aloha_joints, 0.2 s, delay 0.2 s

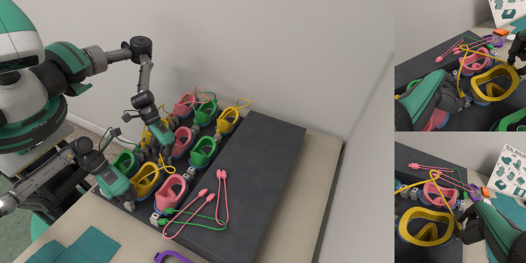R joints 94 33 -91 122 42 -86 112, 482 7 10, 7 26 -96, 96 -28 -1, 3, tips 14 34 124, 16 60 125, 6 44 70, -10 41 61, -21 40 55. L joints 87 75 -84 131 55 -55 70, 482 169 12, 0 -27 -96, -100 2 0, 3, tips 15 -34 124, 16 -60 125, 7 -45 63, -10 -43 56, -22 -41 51. Torso joints 176. Base. Camera 913 -329 740, -36 64 -67, 87 49 0
[1.526, 1.303, -1.466, 2.289, 0.953, -0.967, 1.226, 0.04, 0.015, -0.034, 0.124, 0.016, -0.060, 0.125, 0.007, -0.045, 0.063, -0.010, -0.043, 0.056, -0.022, -0.041, 0.051, 1.638, 0.574, -1.592, 2.124, 0.728, -1.506, 1.957, 0.03, 0.014, 0.034, 0.124, 0.016, 0.060, 0.125, 0.006, 0.044, 0.070, -0.010, 0.041, 0.061, -0.021, 0.040, 0.055, 0.176, 0.000, 0.000, 0.000]

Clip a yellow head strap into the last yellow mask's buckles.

[1.526, 1.303, -1.466, 2.289, 0.953, -0.968, 1.226, 0.00, 0.017, -0.045, 0.120, 0.018, -0.048, 0.121, 0.007, -0.045, 0.063, -0.011, -0.043, 0.055, -0.021, -0.041, 0.052, 1.651, 0.587, -1.579, 2.134, 0.753, -1.515, 1.933, 0.00, 0.016, 0.046, 0.120, 0.018, 0.048, 0.121, 0.006, 0.044, 0.065, -0.009, 0.041, 0.057, -0.021, 0.040, 0.052, 0.176, 0.000, 0.000, 0.000]
